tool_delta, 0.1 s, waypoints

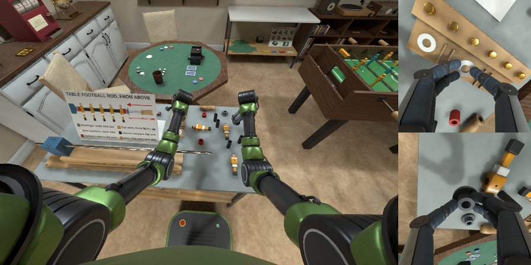R 245 693 577, -21 97 13, -91 -15 -39, 22, tips 0 -19 145, 12 19 146, -12 21 147. L -126 710 609, -8 100 -1, -41 -2 91, 15, tips 0 17 145, 12 -14 147, -12 -15 147. Base. Camera 1543, 0 82 57, 100 0 0

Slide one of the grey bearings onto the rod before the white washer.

R439597464439468534485t500508498i500494499m500493498 L529443465482568518485t500491497i500509497m500507497 B500500500
